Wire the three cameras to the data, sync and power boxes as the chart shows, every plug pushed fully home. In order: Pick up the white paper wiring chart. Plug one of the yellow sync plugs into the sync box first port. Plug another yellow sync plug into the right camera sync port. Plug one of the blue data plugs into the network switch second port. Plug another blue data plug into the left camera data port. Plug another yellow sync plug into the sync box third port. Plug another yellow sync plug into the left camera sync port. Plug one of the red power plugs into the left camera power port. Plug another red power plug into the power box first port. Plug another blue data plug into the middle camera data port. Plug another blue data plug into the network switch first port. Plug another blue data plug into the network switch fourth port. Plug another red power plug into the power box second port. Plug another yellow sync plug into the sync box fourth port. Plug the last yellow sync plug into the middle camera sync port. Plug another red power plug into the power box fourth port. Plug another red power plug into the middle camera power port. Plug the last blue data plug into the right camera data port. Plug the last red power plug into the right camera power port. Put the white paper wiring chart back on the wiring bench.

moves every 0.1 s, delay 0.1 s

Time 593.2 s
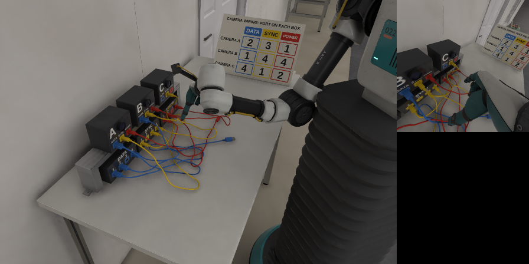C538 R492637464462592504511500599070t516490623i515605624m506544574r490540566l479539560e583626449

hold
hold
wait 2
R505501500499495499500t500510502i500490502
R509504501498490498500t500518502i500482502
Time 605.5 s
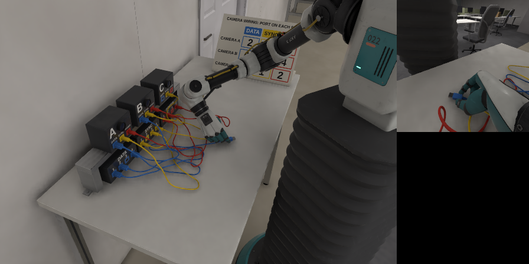C538 R529675468554583512522500402004t516533624i517559626m506544566r490541558l478541553e566608505

Rt500495500i499504499m500500501
Rt499494500i498507499m500499503r500500503l500500502
Rt498494500i498507500m500498504r500500504
R500499499i499506500m500499504
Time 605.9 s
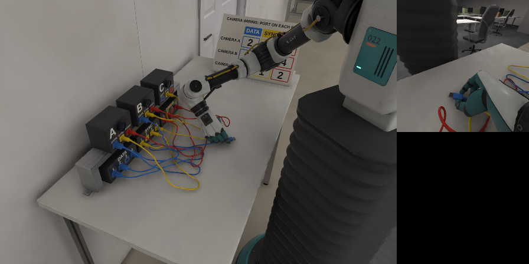C538 R529675468554583512522500402009t517529624i515563625m506543568r490540560l478541555e566608505

Rt498496500i499505500m500499503r500500502l500500502
Rt497497500m500500502r500500502
Rt498503500i500498500m500501503r500500503l501498504
Rt500511498i502490498m500501500r500501501l501499501
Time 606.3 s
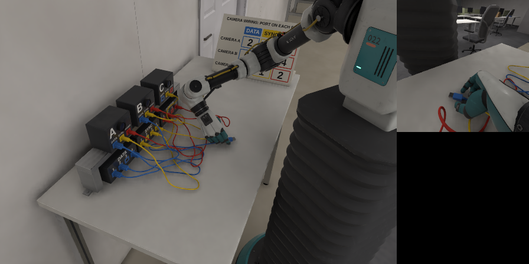C538 R529675468554583512522500402014t516526624i515567625m507543572r490540564l478540558e566608505

Rt501519495i503483495m500500498r500501498l501500498
Rt501519494i503483494m500500497r500500497
Rt500510497i501490497m500500497r500500497
Rt500501500i500499500m500500497r500500497l500500498
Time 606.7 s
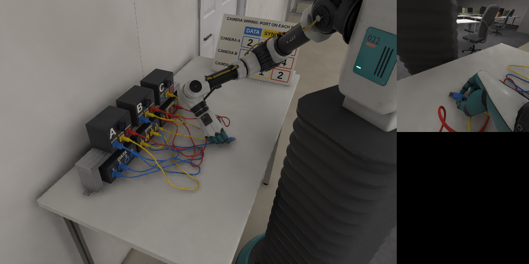C538 R529675468554583512522500402002t516535623i517560623m507543570r491540562l479540556e566608505

R501498499500498501500t499498501i499501501m500500497l500500498
R501499498500493501500t500498501i500502501m500500497r499501498l500500498
R502499498500492500500t499500500i500500501m500501498
Rt499501500i500498500m500501500
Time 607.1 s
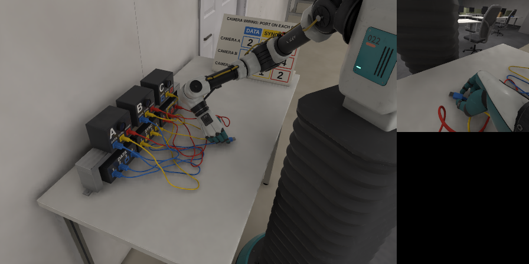C538 R529675468552584515527500404005t516533624i516562625m507543567r490541560l479540554e566609503

R501499499t499500500i500499500r500500501l500500501
Rt500501500m500500502
Rt499503500i500498500m500500503r500500502l501500502
Rt500507498i501493498m500500501r500501500l501500501
Rt500508498i501492498m500501498r500501498l500501499
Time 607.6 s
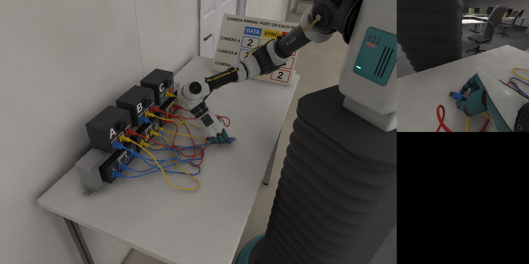C538 R530675468552584516530500404005t516533624i516561625m507544569r490541561l479540555e566610503

Rt500507498i501494498m500500497l500501498
Ri501493498m500500497r500501497
Rt500509497i501492497m500500497l500501498
Rt500507498i501494498r500501498l500501498
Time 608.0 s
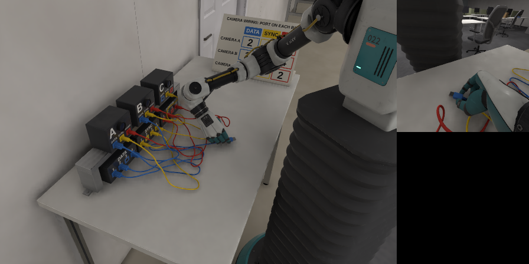C538 R530675468552584516530500404003t516534624i516560625m507544565r490542558l478541553e566610503

Rm500501498r500501498
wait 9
R501500499
hold
Rt500508498i501493498
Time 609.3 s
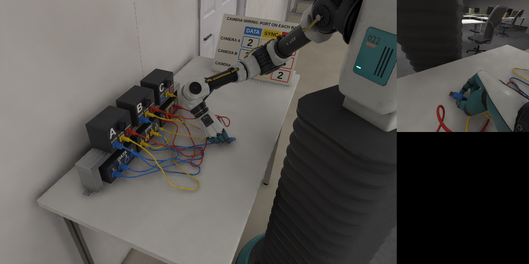C538 R530675468552584516530500404004t516534624i516560625m507545563r490543556l478542551e566610503

Rt500510497i501491497
Rt500512496i501489496
Rt501513496i502487496
R501498499t501516494i503484494
R501494499t501517494i503483494
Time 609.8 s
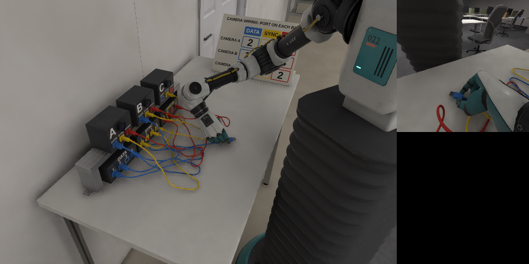C538 R530675468552584516530500404003t516535623i516560625m507545563r490543556l478542551e566610503

R501488499500499500500t501514495i502486495
R501480499t500508498i500492498l500500499
R499474499502502500500t500506498i500494498
R495469499505506501500
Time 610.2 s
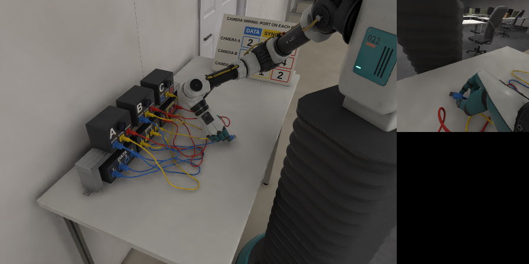C538 R530668468552584517530501404003t516535624i516560625m507545563r490543556l478542551e565605508

R491473498508510501500
R488481498511514501500t501507498
R487490497512516501500
R487493497512516501500
